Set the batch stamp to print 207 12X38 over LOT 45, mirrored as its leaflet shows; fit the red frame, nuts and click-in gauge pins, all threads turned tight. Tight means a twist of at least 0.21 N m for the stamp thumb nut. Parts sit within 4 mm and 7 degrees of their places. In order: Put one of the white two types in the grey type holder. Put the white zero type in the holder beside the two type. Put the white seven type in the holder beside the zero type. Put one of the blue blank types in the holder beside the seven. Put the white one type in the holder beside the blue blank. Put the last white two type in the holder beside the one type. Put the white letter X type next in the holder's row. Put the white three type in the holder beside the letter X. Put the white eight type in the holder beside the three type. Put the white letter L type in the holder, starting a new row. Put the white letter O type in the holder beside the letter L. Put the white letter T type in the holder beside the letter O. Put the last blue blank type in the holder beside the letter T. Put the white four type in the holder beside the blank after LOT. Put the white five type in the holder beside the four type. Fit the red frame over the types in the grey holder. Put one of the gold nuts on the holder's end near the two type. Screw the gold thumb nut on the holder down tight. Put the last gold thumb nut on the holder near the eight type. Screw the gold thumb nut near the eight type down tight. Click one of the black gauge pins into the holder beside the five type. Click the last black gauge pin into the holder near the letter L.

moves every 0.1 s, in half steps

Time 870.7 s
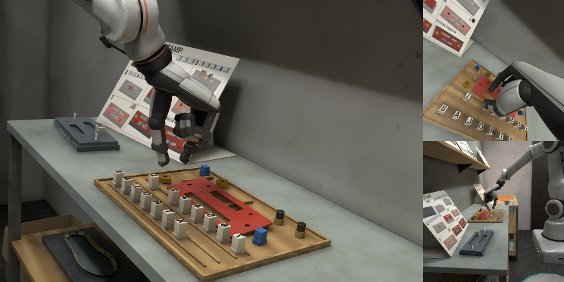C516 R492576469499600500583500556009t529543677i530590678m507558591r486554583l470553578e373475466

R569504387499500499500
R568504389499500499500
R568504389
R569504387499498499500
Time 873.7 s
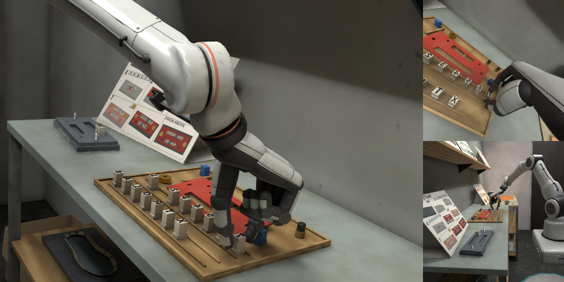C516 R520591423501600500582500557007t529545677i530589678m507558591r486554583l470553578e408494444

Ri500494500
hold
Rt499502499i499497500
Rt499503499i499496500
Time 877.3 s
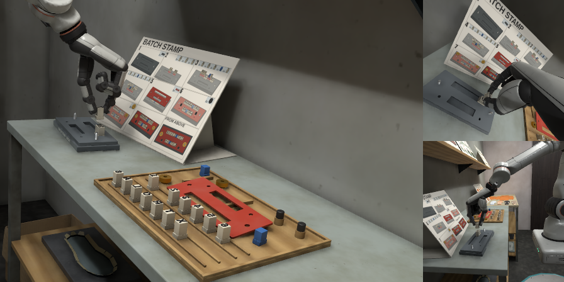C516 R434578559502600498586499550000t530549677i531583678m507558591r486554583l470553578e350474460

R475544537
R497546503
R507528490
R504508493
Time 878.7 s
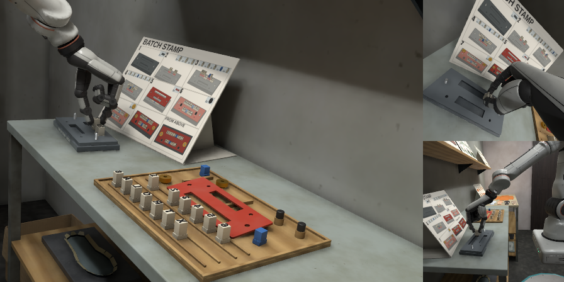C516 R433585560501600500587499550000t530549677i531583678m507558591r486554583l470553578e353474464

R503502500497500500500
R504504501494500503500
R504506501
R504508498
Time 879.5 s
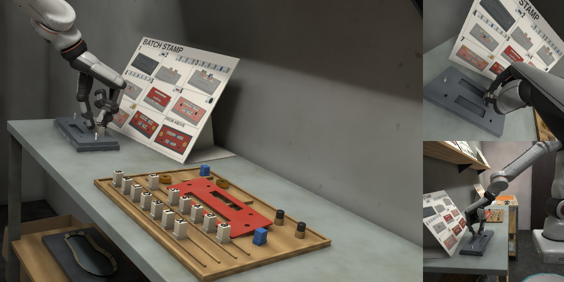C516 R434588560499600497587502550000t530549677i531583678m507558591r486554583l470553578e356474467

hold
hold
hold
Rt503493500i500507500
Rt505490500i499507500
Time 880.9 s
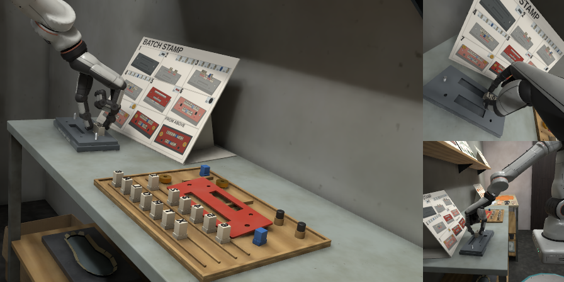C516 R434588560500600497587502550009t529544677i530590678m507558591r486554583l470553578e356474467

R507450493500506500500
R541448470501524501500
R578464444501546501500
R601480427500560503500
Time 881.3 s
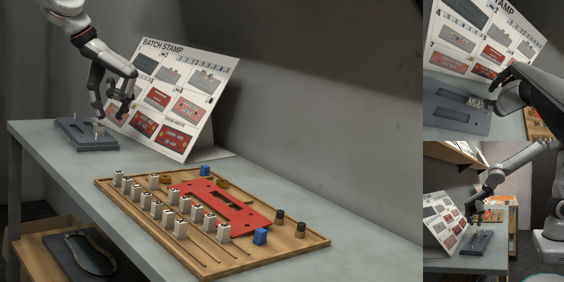C516 R445579552498600499596502527009t529544677i530590678m507558591r486554583l470553577e354474465

R608490422499566501500
R611496419497568500500
R612498418499568499500
R610500416499568499500
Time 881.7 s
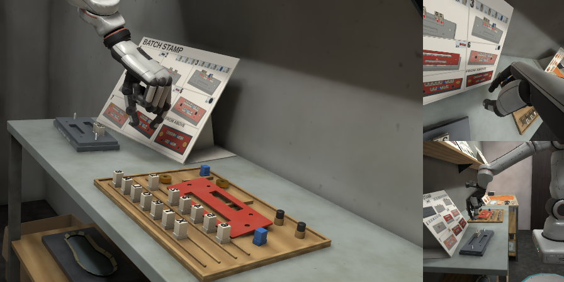C516 R469578535495600501597505478009t529544677i530590678m507558591r486554583l470553577e362474474

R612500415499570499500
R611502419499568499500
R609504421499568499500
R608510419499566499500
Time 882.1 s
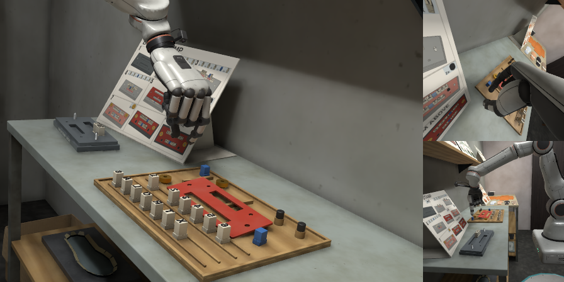C516 R493578518495600505574507433009t529544677i530590678m507558591r486554583l470553577e380478483

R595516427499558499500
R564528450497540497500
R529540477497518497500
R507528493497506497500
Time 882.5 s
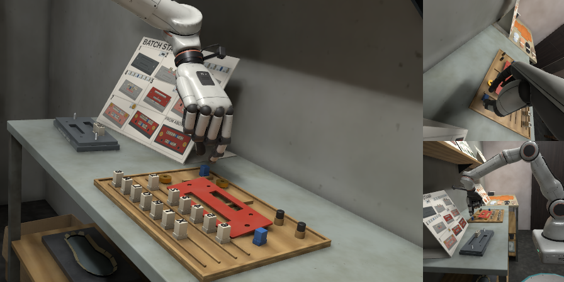C516 R504585510496600505555506417009t529544677i530590678m507558591r486554583l470553577e395484488

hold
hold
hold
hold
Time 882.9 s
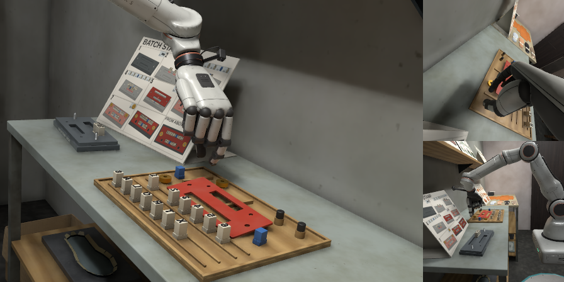C516 R504585510497600504555505417009t529544677i530590678m507558591r486554583l470553577e396485488

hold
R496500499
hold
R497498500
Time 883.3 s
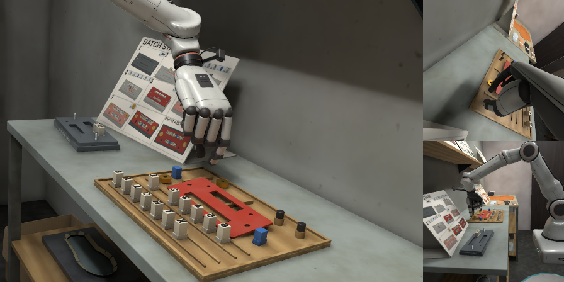C516 R504586510497600504555505417009t529544677i530590678m507558591r486554583l470553577e396485488

hold
hold
hold
R503486484
R511478470500502500500
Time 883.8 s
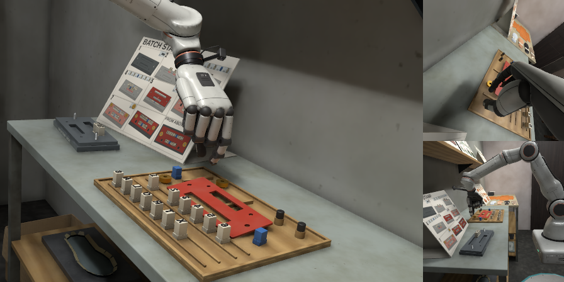C516 R505584508497600504555505416009t529544677i530590678m507558591r486554583l470553577e395485488

R523488445500504500500
R532508426500504500500
R528514431500504500500
R519508449
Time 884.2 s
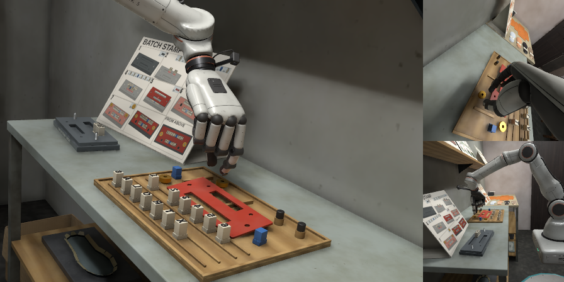C516 R511585494496600505552506415009t529544677i530590678m507558591r486554583l470553577e398485484

R509500475499502499500
hold
hold
hold
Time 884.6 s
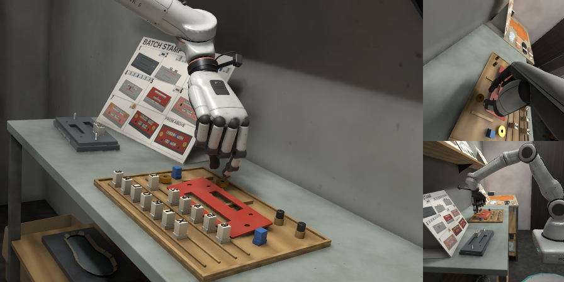C516 R512585492497600504552505415009t529544677i530590678m507558591r486554583l470553577e399486483

hold
R497484497501492499500
R498472493501478499500
R498476487500458500500
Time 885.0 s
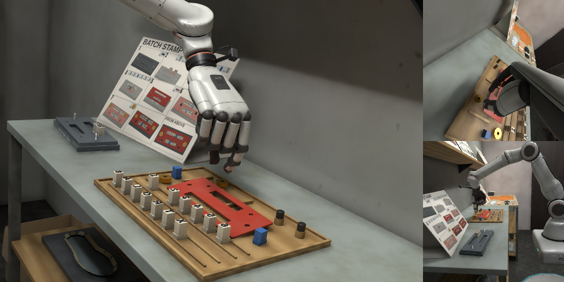C516 R512582491497600504561505421009t529544677i530590678m507558591r486554583l470553577e396484482

R496494483500442500500
R496500480501434499500
R496500480501432499500
R496498480501436499500
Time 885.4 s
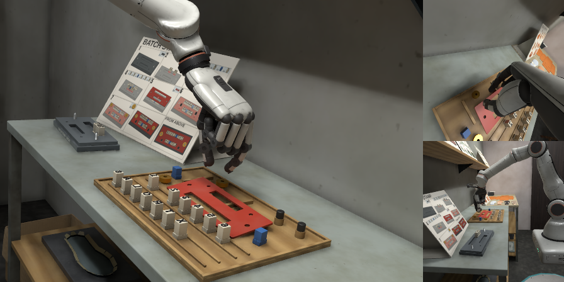C516 R511582488494600502591506460009t529544677i530590678m507558591r486554583l470553577e388480476

R496500483501444499500
R498498485503448497500
R496500486503454497500
R498498485501458499500
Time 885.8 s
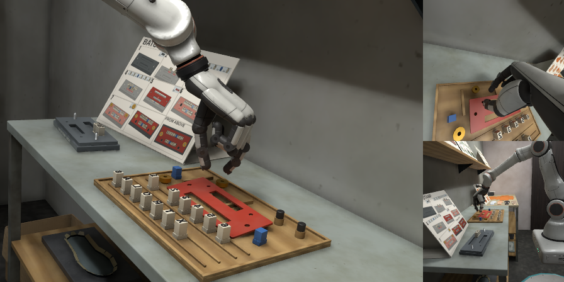C516 R510583485494600499600506497009t529544677i530590678m507558591r486554583l470553577e385478472

R498500487501460499500
R498500487503460500500
R498500487503458500500
R498500487503458500500
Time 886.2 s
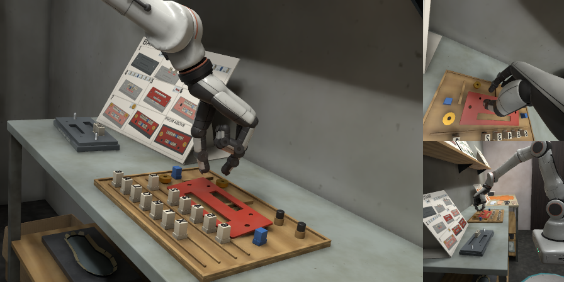C516 R510583482495600498596506528009t529544677i530590678m507558591r486554583l470553577e386479469

R498502487503456500500
R498502487503452500500
R498500487503448500500
R496502483501442501500
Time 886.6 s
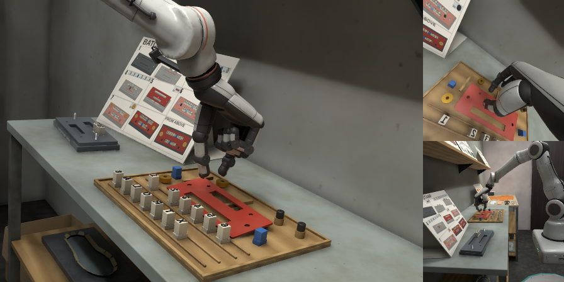C516 R510583479496600496582505556009t529544677i530590678m507558591r486554583l470553577e392481466

R496504480501434501500
R496504480501430501500
R496504480503430503500
R496504480503430503500
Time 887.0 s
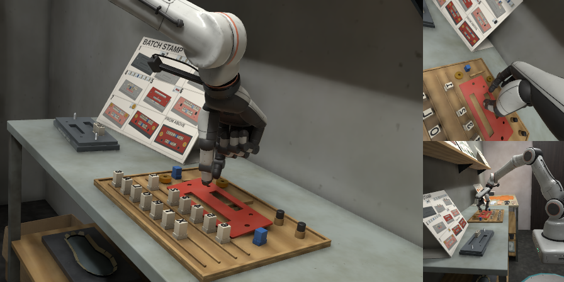C516 R510584475499600495538505592009t529544677i530590678m507558591r486554583l470553577e403487462

R496504480502430504500
R496504480500432503500
R496506483500434503500
R495504488499448504500
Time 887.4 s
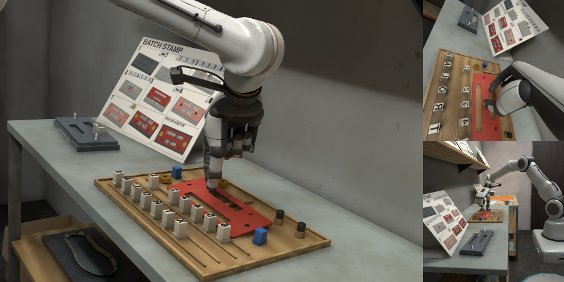C516 R509585471502600495489505599009t529544677i530590678m507558591r486554583l470553577e416497459

R497502492499464504500
R498500496499480504500
hold
R497500500500500503500
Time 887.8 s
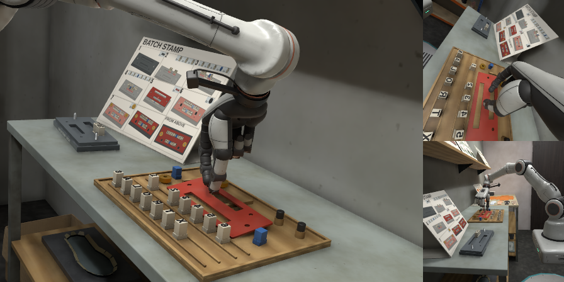C516 R509585470501600495476505597009t529544677i530590678m507558591r486554583l470553577e421502459

hold
hold
hold
R496496502
hold
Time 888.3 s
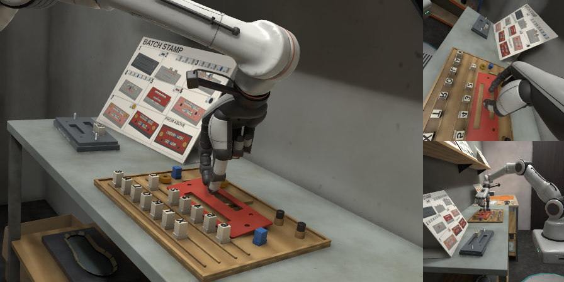C516 R509585470501600495477505597009t529544677i530590678m507558591r486554583l470553577e421502458

hold
hold
R491486513500496500500
R483476528500492500500
R469476555499484499500
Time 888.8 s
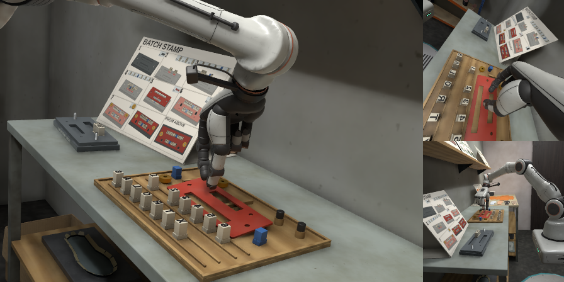C516 R508583473501600495474505596009t529544677i530590678m507558591r486554583l470553577e420500460

R457482580500476500500
R450486597500470500500
R449488602500470500500
R450496597500472500500
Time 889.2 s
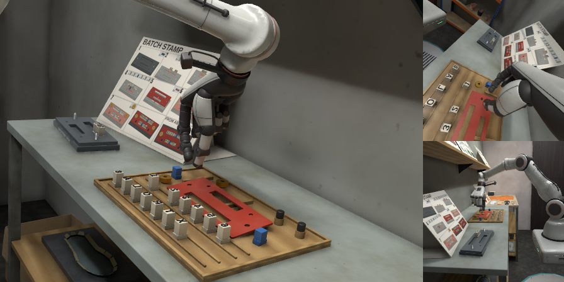C516 R498580492503600495455506589009t529544677i530590678m507558591r486554583l470553577e414494469

R456508582501476501500
R471524550501484501500
R488530519501494501500
R496520504
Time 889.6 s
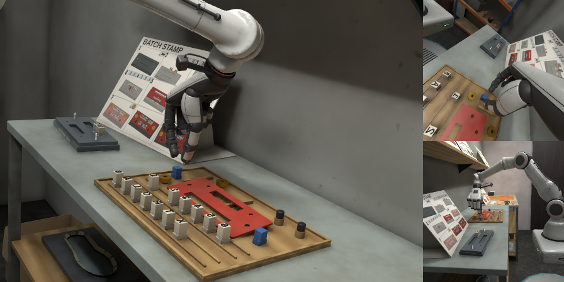C516 R492583504504600495444507583009t529544677i530590678m507558591r486554583l470553577e413493474

R497506500
hold
hold
R499512499
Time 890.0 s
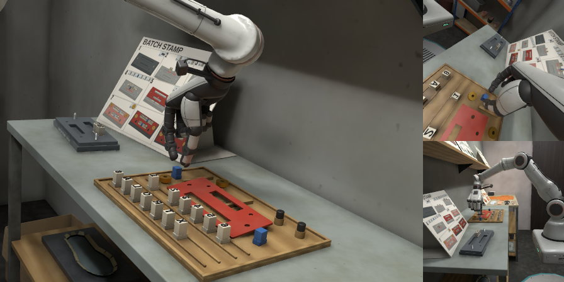C516 R492585504503600495444505583009t529544677i530590678m507558591r486554583l470553577e413494474

R499524499
R497530497
R496524499
R496514499
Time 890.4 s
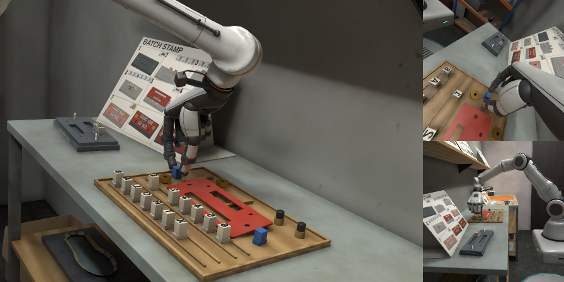C516 R492591504503600495444505583009t529544677i530590678m507558591r486554583l470553577e414495474

hold
hold
hold
hold
Rt500506500i500493500
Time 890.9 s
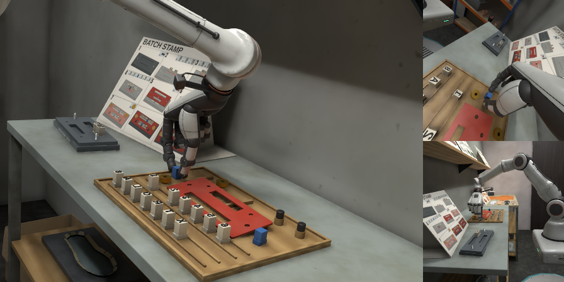C516 R492592504503600496444505583009t529544677i530590678m507558591r486554583l470553577e414495474

hold
Ri500494500
hold
Rt500502500i499496500
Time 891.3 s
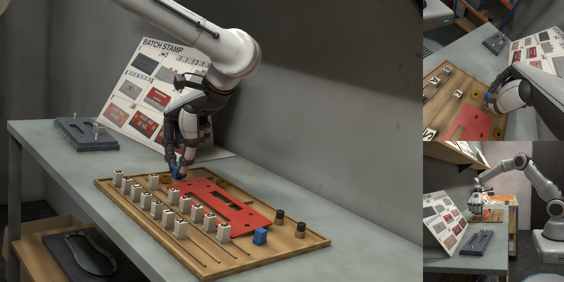C516 R492592504503600496444505583001t529548677i530584678m507558591r486554583l470553577e414495474

Rt499503500i499495500
Rt499504499i499495499
R499500499t499505499i500495498
Rt501506498i501497498
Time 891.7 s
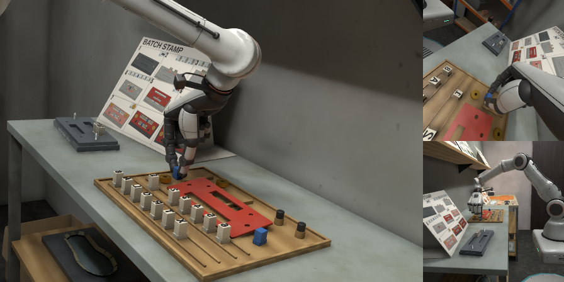C516 R492592504503600496444505583000t528548678i529582678m507558591r486554583l470553577e414495474

Rt502507498i501498499
hold
hold
R497474500
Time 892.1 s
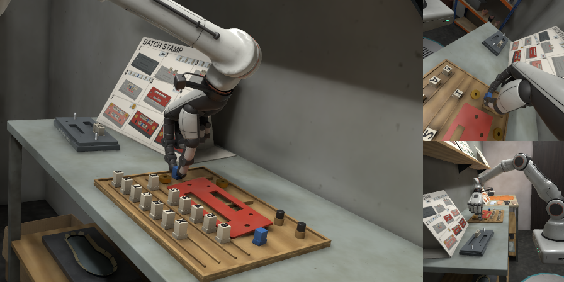C516 R492591504503600495444505583000t529550677i531584679m507558591r486554583l470553577e414495474

R494448503500502500500
R478430521500516500500
R456430543501532501500
R433448566500548500500
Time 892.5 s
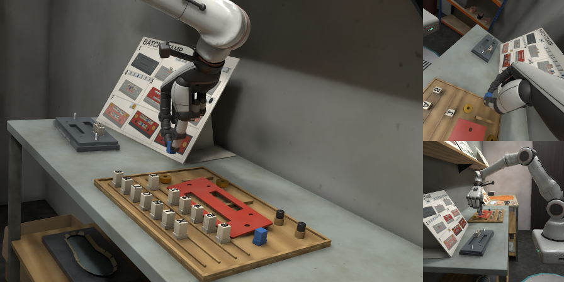C516 R485577510502600495459505591000t529550677i531584679m507558591r486554583l470553577e405488474

R419478581500558500500
R411492590503564500500
R407494594503568500500
R412494585503564497500
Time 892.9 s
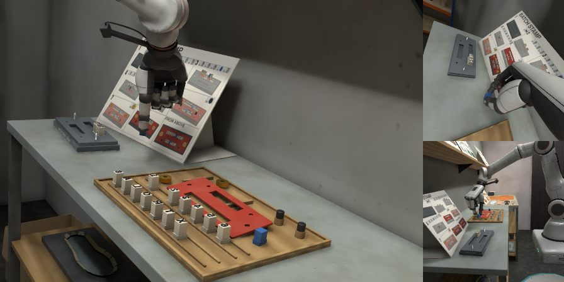C516 R469576527499600494500506600000t529550677i531584679m507558591r486554583l470553577e380477475

R420496576503558497500
R431496567504552498500
R442498558504542498500
R450498549503536497500
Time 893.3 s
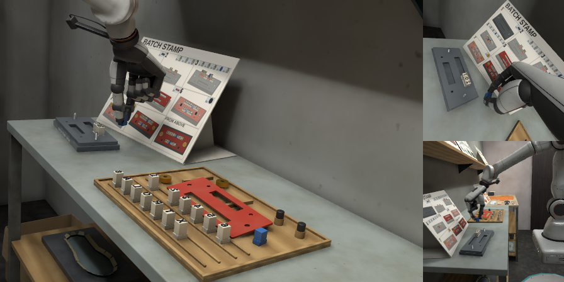C516 R453576543497600494541506591000t529550677i531584679m507558591r486554583l470553577e361474471

R453500546501534499500
R453500546501534499500
R458500540501530499500
R460500539503528500500
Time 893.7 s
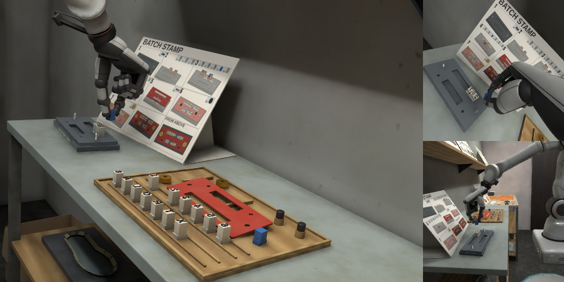C516 R444576553497600495563506578000t529550677i531584679m507558591r486554583l470553577e354474467

R461500537503528500500
R462500539500528500500
R461506537500528500500
R464516534500530500500
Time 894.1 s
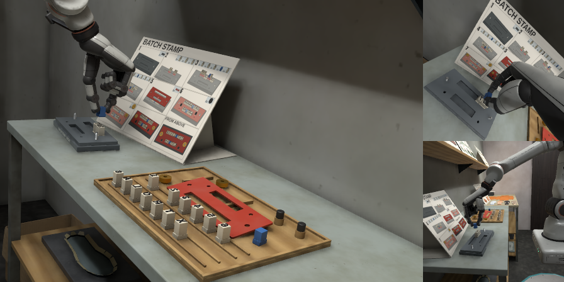C516 R435577561496600496578505563000t529550677i531584679m507558591r486554583l470553577e353474465

R462524533501532501500
R470528527501528501500
R488534508501516499500
R501536493
